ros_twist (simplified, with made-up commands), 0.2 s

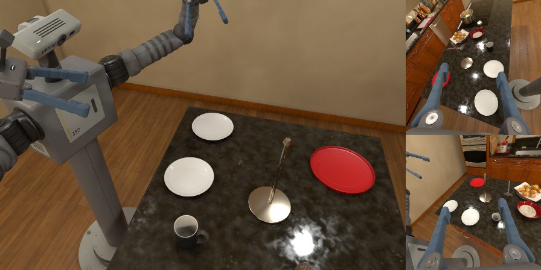R 380 -146 541, 59 67 -45, 75 -66 0, 124. L 416 365 524, 55 -58 -60, -84 -37 -40, 124. Camera 899 -477 922, -37 63 -69, 86 51 0

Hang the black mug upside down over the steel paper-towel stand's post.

right_twist: {linear: {x: 0.078, y: -0.015, z: -0.195}, angular: {x: -0.10, y: 0.07, z: 0.08}}
right_gripper: {position: 0.124}
left_twist: {linear: {x: 0.000, y: 0.000, z: 0.000}, angular: {x: 0.00, y: 0.00, z: 0.00}}
left_gripper: {position: 0.124}
